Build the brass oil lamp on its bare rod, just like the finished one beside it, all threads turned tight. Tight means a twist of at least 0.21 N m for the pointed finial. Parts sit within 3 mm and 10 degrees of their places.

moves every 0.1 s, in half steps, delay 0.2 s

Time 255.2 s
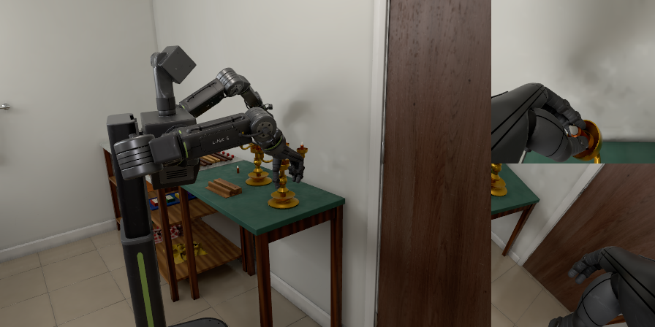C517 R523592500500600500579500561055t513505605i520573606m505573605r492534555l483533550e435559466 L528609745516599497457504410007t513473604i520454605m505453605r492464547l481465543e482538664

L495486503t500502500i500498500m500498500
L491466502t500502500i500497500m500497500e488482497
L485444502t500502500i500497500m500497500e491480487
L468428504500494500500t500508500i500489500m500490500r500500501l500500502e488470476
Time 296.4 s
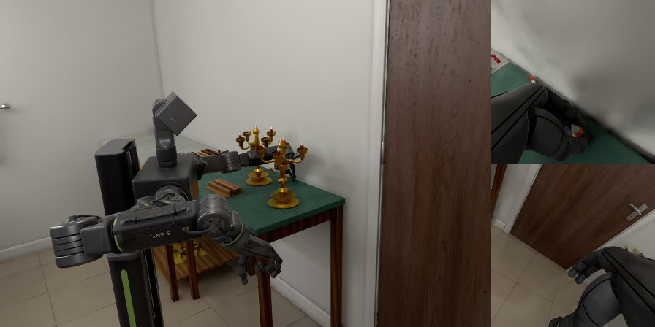C517 R500627444500600500592500539055t513505605i520573606m505573605r492534555l483533550e407594433 L553668728529596505518500402007t512473604i520454606m505453605r492466554l482467549e475627670

L498494501r500500498
L494488498r500500498l500500498
L486480496501500496500
L474476491502498492500r500500498l500500498
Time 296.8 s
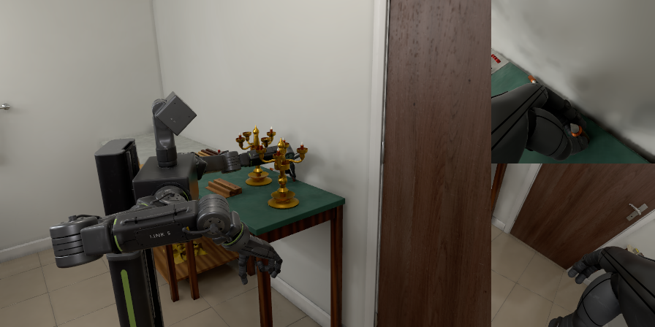C517 R500627444500600500592500539055t513505605i520573606m505573605r492534555l483533550e407594433 L553668728529596505518500402007t512472604i521454606m505453605r492466552l482466547e475626670

L459476485503498488500
L447480475502500486500e409486546
L437482466502500486500r500499498l500499498e396470546
L432482459502500486500e400460541
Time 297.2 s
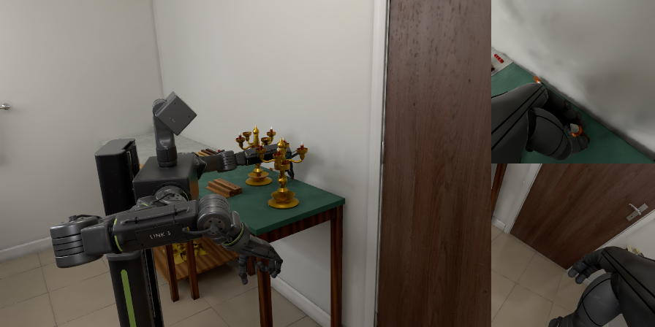C517 R500627444500600500592500539055t513505605i520573606m505573605r492534555l483533550e407594433 L550665727532594506519500402007t512472604i521454606m505453605r492466550l482466545e468626674

L427484455501500488500
L426484453501502490500
L421482454501502490500
L419480455500500492500i498507497r500499499
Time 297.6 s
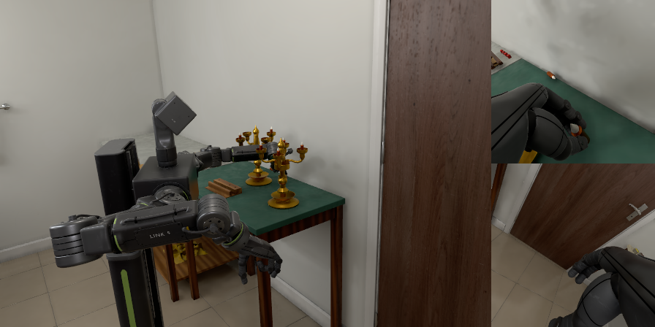C517 R500627444500600500592500539055t513505605i520573606m505573605r492534555l483533550e407594433 L540662721540591509519501402007t512472604i521454606m505453605r492465548l482465543e451621681

L415480456500500492500
L412480459500500494500
L409482461498500493500
L409484463
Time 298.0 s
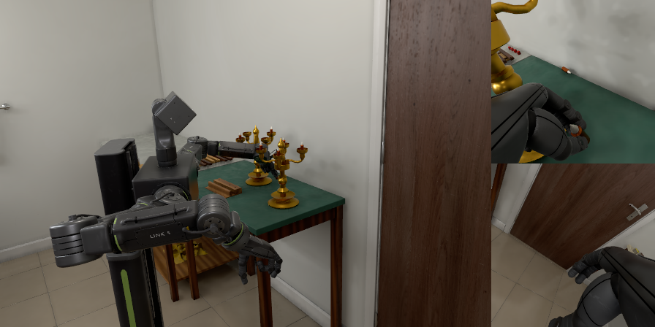C517 R500627444500600500592500539055t513505605i520573606m505573605r492534555l483533550e407594433 L527659713545589510518501402006t512473605i521454606m505453605r492465547l482465543e437609683

L409486463499500498500
L411482461
L415476462498502499500e430436468
L423468462
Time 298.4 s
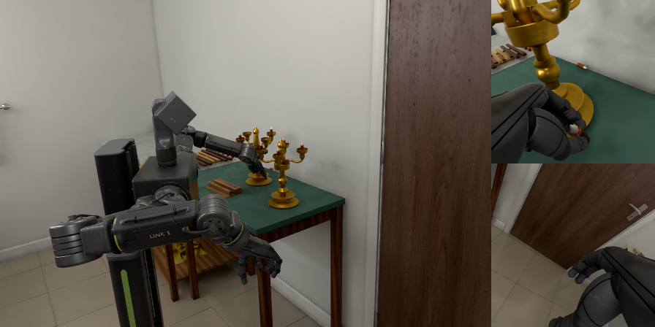C517 R500627444500600500592500539055t513505605i520573606m505573605r492534555l483533550e407594433 L513656707548587510518501402006t512473605i521455605m505453605r492464547l482465543e424595681

L433460463498504501500
L452462470
L472476482499502502500
hold
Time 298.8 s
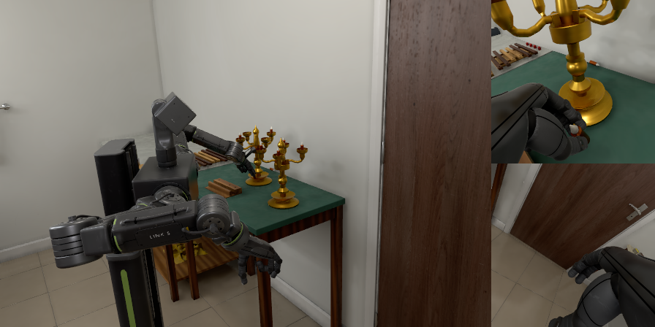C517 R500627444500600500592500539055t513505605i520573606m505573605r492534555l483533550e407594433 L500651701549587509517500402006t512473605i521455605m505453605r492464547l482465543e413585676

hold
hold
L500498500
L500494500499502502500
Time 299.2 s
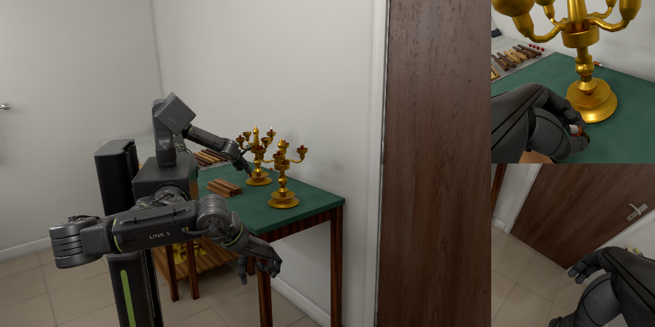C517 R500627443500600500592500539055t513505605i520573606m505573605r492534555l483533550e407594433 L496648698548587508517500401006t512473605i521455605m505453605r492464547l482465543e410582674

L500470500499508504500
L500440500500518506500
L502404501499528510500
L504380499501536513500
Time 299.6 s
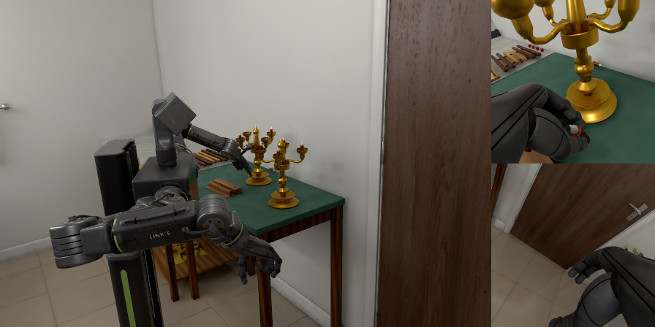C517 R500627444500600500592500539055t513505605i520573606m505573605r492534555l483533550e407594433 L496647698547588507515500401006t512473605i521455605m505453605r492464547l482465543e409581673

L508364500500542515500t503490497i498506498
L515360500502544515500
L522360504502546515500
L529362506502546517500
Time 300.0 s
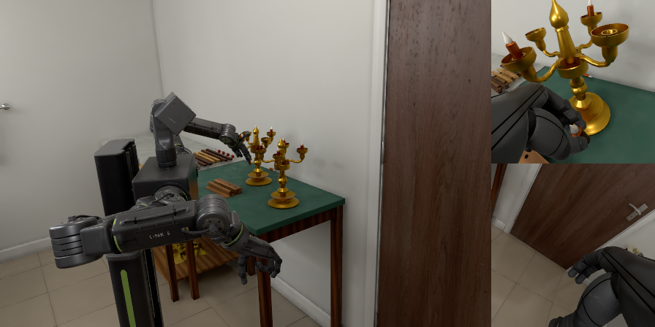C517 R500627443500600500592500539055t513505605i520573606m505573605r492534555l483533550e407594433 L497630698542591499497501400006t512473605i521454605m505453605r492464547l482465543e404574668

L541370511502546517500
L552380516503544519500
L568406531503544519500e588478520
L581436547504544518500e604480520
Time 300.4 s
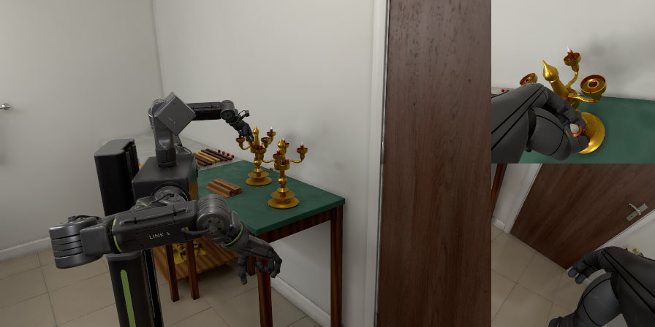C517 R500627443500600500592500539055t513505605i520573606m505573605r492534555l483533550e407594433 L501607699531595491472500404007t513472604i521454606m505453605r492464547l482465543e406571666

L582486564505542512500
L571530573507536506500
L547558563506526502500
L525564544504516499500
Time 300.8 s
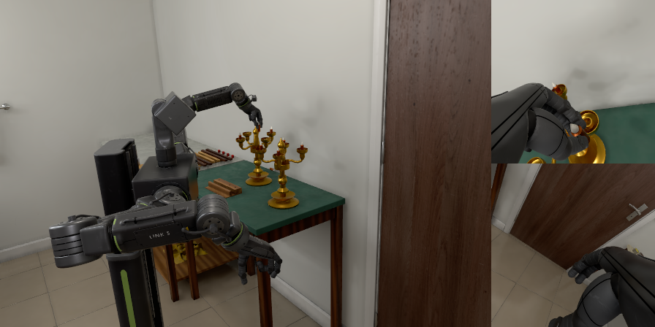C517 R500627443500600500592500539055t513505605i520573606m505573605r492534555l483533550e407594433 L512594705518597486449497414007t513472604i521454606m505453605r492464547l482465543e422568670

L511546522t501490497m500503499
L502526507
hold
hold
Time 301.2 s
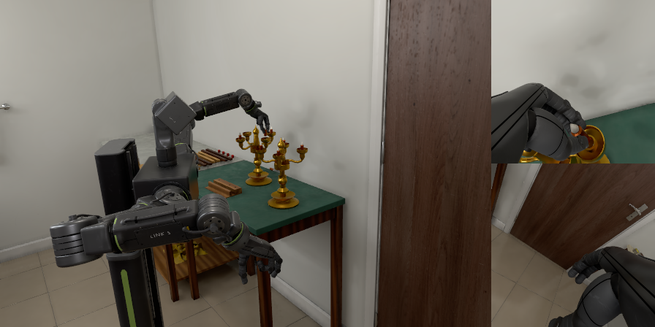C517 R500627444500600500592500539055t513505605i520573606m505573605r492534555l483533550e407594433 L519603714516598486439499421007t513472604i521454606m505453605r492464547l482465543e428575675

hold
hold
hold
L498504499503500497500
L498510499505500495500
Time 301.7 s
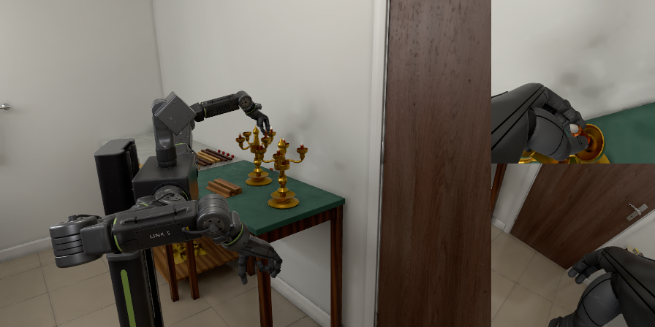C517 R500627444500600500592500539055t513505605i520573606m505573605r492534555l483533550e407594433 L519604714516598487439499421007t512472604i521454606m505452605r492464547l482465543e428576675

L498514499
L498516499
L498516499502500501500
L498514499
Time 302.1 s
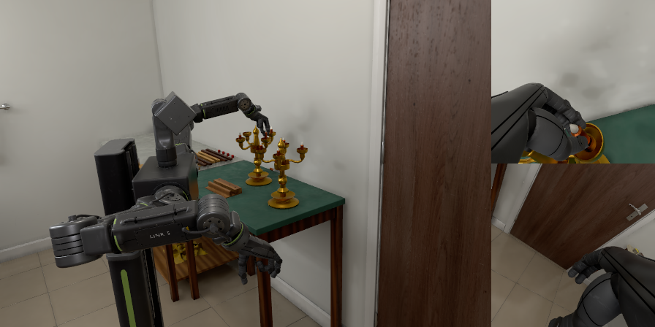C517 R500627444500600500592500539055t513505605i520573606m505573605r492534555l483533550e407594433 L519606714518598489439502421007t512472604i521454606m505452605r492464547l482465543e426577676

L498512501
L498510501
L498506501
hold
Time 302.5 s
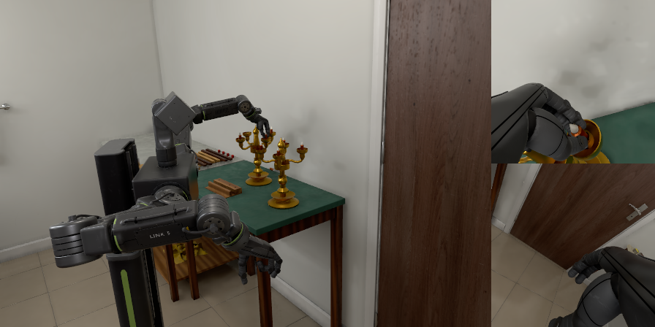C517 R500627444500600500592500539055t513505605i520573606m505573605r492534555l483533550e407594433 L519609714517598490439502421007t512472604i521454606m505452605r492464547l482465543e426577676

hold
L498500501t501493498i498505498
L498498501t500498499i499502499m500501499
L498494501t500501500i500499500m500499500
L495486503t500501500i500499500m500498500
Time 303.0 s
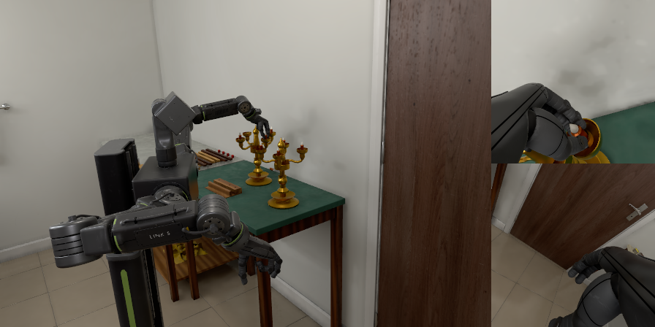C517 R500627443500600500592500539055t513505605i520573606m505573605r492534555l483533550e407594433 L519609714517598490439503421007t512472604i520454606m505453605r492464547l482465543e426578676

L493468504t500501500i500498500m500498500
L489448503500502500500t500502500i500498500m500497500
L484438498502510501500t500505500i500493500m500494500r500501501l500500501
L480438490501522502500t500507500i500489500m500491500r500502503l501502502
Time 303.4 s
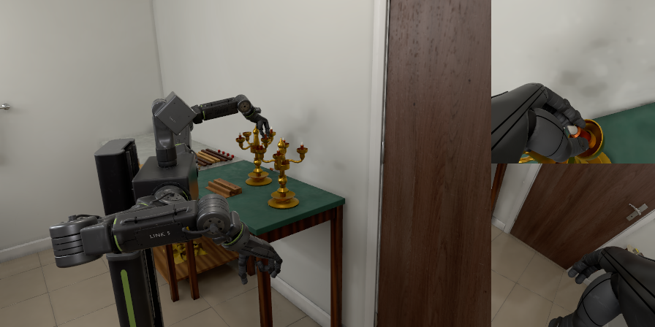C517 R500627444500600500592500539055t513505605i520573606m505573605r492534555l483533550e407594433 L518607714517598490439502421011t512474605i520452606m505451605r492464547l482465543e426577676

L477448479501532502500t500504500i500491499m500493500r500501505l500501503
L474458468503540505500l501502504e482504499
L469466454503542505500i500499500r500500502l500501505e472500495
L466472443505544505500r500500502e464490488
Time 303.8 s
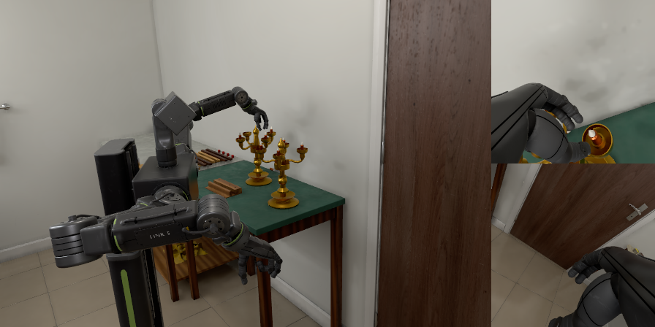C517 R500627444500600500592500539055t513505605i520573606m505573605r492534555l483533550e407594433 L515598713515598489431502427025t512480605i520442606m505443605r492466550l482467545e425576675

L460478433505544504500e457486484
L458482426505544504500r500500502e451482481
L456488419505544504500e449492482
L455492415505544505500r500500502e448492479
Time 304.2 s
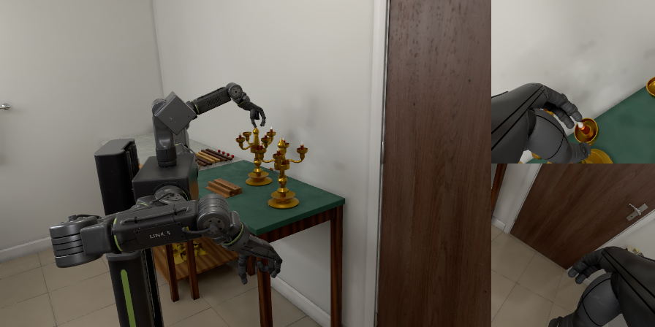C517 R500627444500600500592500539055t513505605i520573606m505573605r492534555l483533550e407594433 L510593705510599488416502446026t512480605i520441606m505441605r492466553l482468549e420575674

L453500413505544505500l500500501e448494478
L454504411505544504500e449502482
L454510411505544504500e450508484
L456516411505546504500e453504481
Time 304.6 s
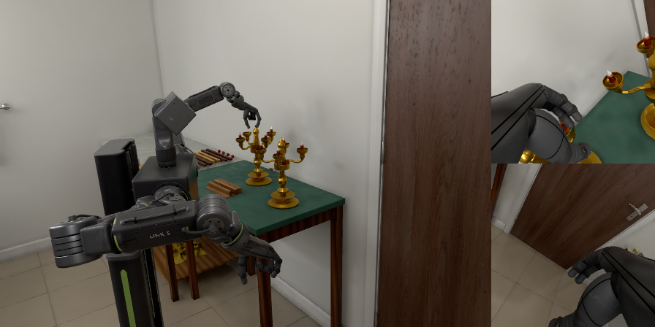C517 R500627444500600500592500539055t513505605i520573606m505573605r492534555l483533550e407594433 L503591691505599490405502469026t512480605i520441606m505441605r492466555l482468550e411574670

L459522414505546504500e459508485
L462528419506544502500e463518490
L468534427506544502500e471530500
L472540436506544502500e479536507
